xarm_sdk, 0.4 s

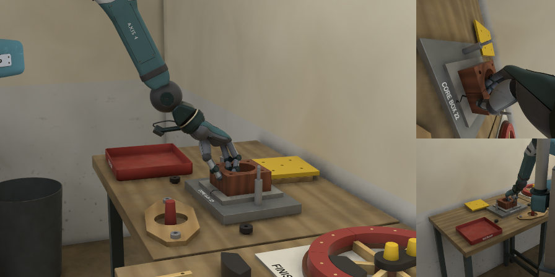R 494 493 932, 43 -8 -90, 18 98 0, 18, tips 15 31 124, 24 63 126, 7 65 125. Base. Camera 1360 -546 1361, -64 73 -24, 75 66 0
arm.set_servo_cartesian([493.9, 492.7, 931.7, 179.9, 25.8, 169.3])
arm.set_gripper_position(160)
arm.move_thumb(15.3, 30.8, 123.8)
arm.move_index(24.0, 63.0, 125.5)
arm.move_middle(6.5, 64.7, 125.3)
base.move(0.0, 0.0, 0.0)

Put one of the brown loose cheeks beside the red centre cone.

arm.set_servo_cartesian([495.0, 491.8, 945.4, 179.9, 25.7, 169.4])
arm.set_gripper_position(28)
arm.move_thumb(19.7, 65.2, 107.7)
arm.move_index(21.1, 42.9, 117.4)
arm.move_middle(4.9, 46.0, 116.0)
